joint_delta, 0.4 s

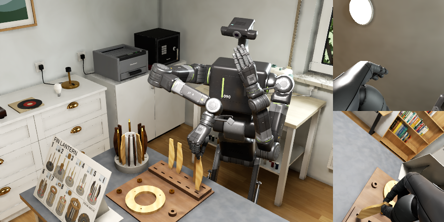R joints 106 19 -109 104 65 -85 109, 489 -52 1068, 1 -1 -100, 93 -36 2, 0, tips 15 38 124, 17 54 125, 7 43 64, -9 41 57, -21 40 52. L joints 29 -2 -18 136 -60 25 -168, 223 39 1453, -58 -62 53, -65 -4 -76, 96, tips 15 12 123, 21 -106 124, 4 -106 125, -13 -107 122, -28 -104 102. Torso joints 381. Base. Camera 1668 295 1885, -83 -35 -44, -39 92 0

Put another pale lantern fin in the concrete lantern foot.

R508524501528501495501500t501510497i502491497m500501498r500500500l499500499 L500500499501499499501500 B500500500
